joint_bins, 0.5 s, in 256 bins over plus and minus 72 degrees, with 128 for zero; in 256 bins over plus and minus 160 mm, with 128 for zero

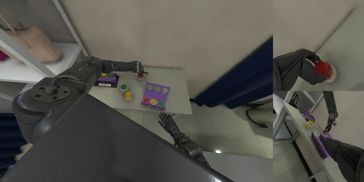R joints -20 40 -36 122 24 -30 -9, 285 -79 838, 15 19 -97, 60 76 24, 25, tips 46 87 62, 22 121 81, 3 129 86, -15 122 82, -33 103 71. L joints 54 40 -86 70 28 -45 75, 600 276 829, 0 0 -100, -96 -27 0, 36, tips 13 -16 104, 21 -65 106, 4 -65 105, -8 -33 52, -18 -33 47. Torso joints 837. Base. Head 30 61. Camera 109 33 1490, 42 25 -87, 50 -86 0

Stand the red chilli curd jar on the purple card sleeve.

128 128 128 128 128 128 128 80 128 128 128 128 128 128 128 128 128 128 128 128 128 128 128 125 151 123 175 117 124 128 68 127 134 133 128 125 129 128 124 130 128 128 125 128 127 126 128 128 128 128 128 128
